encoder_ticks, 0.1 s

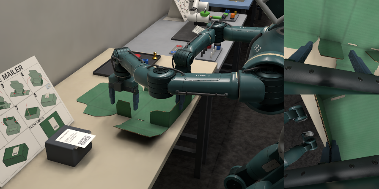R joints 85 15 -94 101 83 -84 -3, 395 13 51, 2 2 -100, 100 -1 2, 3. L joints 85 16 -88 56 86 -87 -51, 595 117 63, 0 -1 -100, -100 2 0, 96. Torso joints 337. Base. Camera -44 1186 752, 41 -79 -46, -89 -46 -1
3014,2214,976,3195,2992,1087,2019,3,3012,2229,1044,2681,3026,1057,1464,96,337,0,0,2048

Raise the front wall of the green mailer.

3001,2212,969,3186,2992,1095,2014,0,3012,2229,1044,2680,3026,1056,1464,96,336,0,0,2048
